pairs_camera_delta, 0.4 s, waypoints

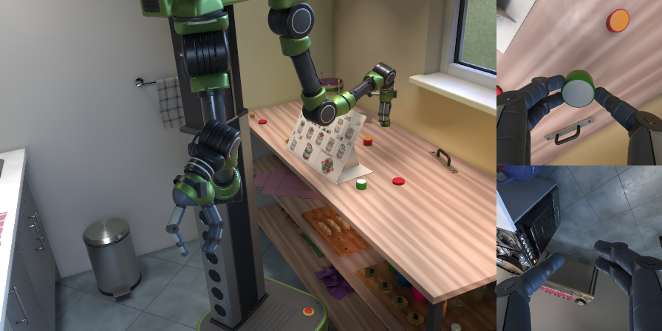R -107 169 976, 6 100 -5, 83 -2 55, 36, tips 0 -27 145, 12 26 147, -12 26 147. L 604 -205 2067, 9 89 45, 46 -44 77, 32, tips 0 25 145, 12 -25 147, -12 -24 146. Base. Camera 1762, -9 -89 -45

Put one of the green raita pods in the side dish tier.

R: position x=+0 y=+0 z=+0 grip=+1 thumb thumb_x=+0 thumb_y=+0 thumb_z=+0 index index_x=+0 index_y=+0 index_z=+0 middle middle_x=+0 middle_y=+0 middle_z=+0 | L: position x=-22 y=+0 z=+18 rotation rx=+0.6 ry=+2.2 rz=+0.9 grip=-15 thumb thumb_x=+0 thumb_y=-15 thumb_z=-5 index index_x=+0 index_y=+13 index_z=-4 middle middle_x=+0 middle_y=+12 middle_z=-3
